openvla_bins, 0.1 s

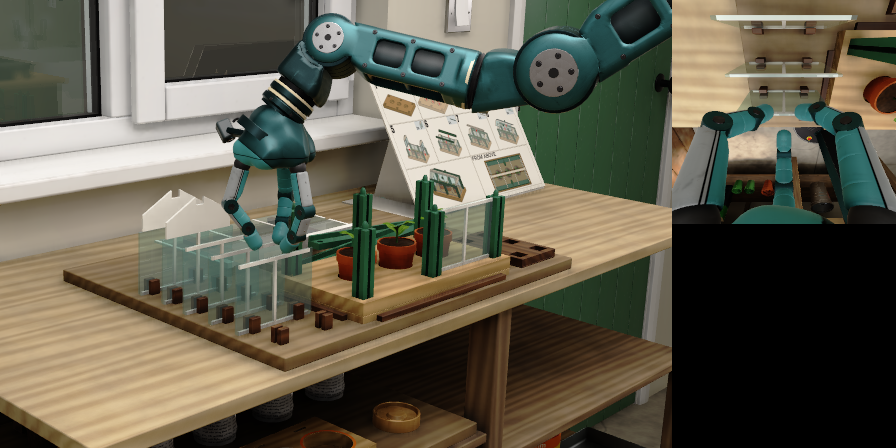R -76 16 1313, -2 97 25, 96 -5 28, 29, tips 0 -22 152, 20 11 153, -20 11 152. Base. Camera 1380, 3 -97 -25

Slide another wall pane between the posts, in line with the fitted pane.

128 128 128 128 128 128 49 128 128 128 128 128 128 128 128 128 128 128 128
